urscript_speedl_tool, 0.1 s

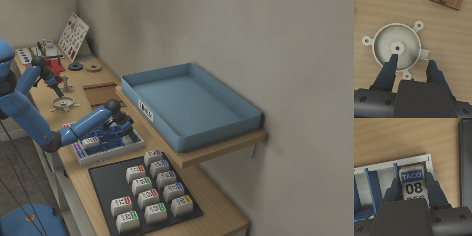R -170 1071 1482, 38 90 22, 50 0 -87, 46. L -634 1030 1824, 34 92 20, 51 0 -86, 55. Base. Camera 1141, 3 54 84, 100 -6 0

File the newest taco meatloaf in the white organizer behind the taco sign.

speedl(in_tool([-0.005, 0.006, 0.005, 0.00, 0.00, 0.00]), a=5) # right
rq_move(89) # right
speedl(in_tool([0.000, 0.000, 0.000, 0.00, 0.00, 0.00]), a=5) # left
rq_move(106) # left
set_base([0.000, 0.000, 0.00])
